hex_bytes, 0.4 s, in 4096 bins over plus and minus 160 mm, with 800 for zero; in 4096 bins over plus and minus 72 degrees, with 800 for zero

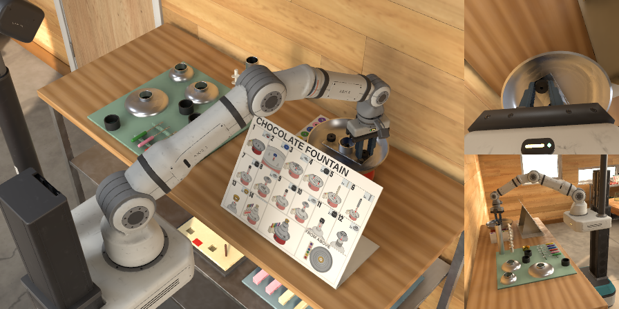R 340 1267 1345, 0 100 0, -94 0 -35, 26. Base. Camera 1384, -2 68 73, 100 3 0

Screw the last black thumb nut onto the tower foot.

7FB7F78037FD7F7D3FD11800800800
